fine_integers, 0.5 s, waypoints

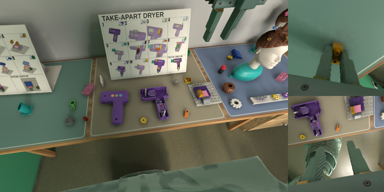R 438 -243 351, 0 0 -100, 2 -100 0, 39. L 417 652 26, 0 1 -100, -85 -52 0, 15. Base. Head -9 57. Camera 157 -10 546, 53 -8 -84, -15 -99 0
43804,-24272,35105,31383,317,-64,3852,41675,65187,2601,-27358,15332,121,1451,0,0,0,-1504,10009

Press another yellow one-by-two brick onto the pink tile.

43724,-24368,35024,31411,184,-14,3851,41675,65187,9201,-27395,15237,95,0,4,0,-2,-1363,10013
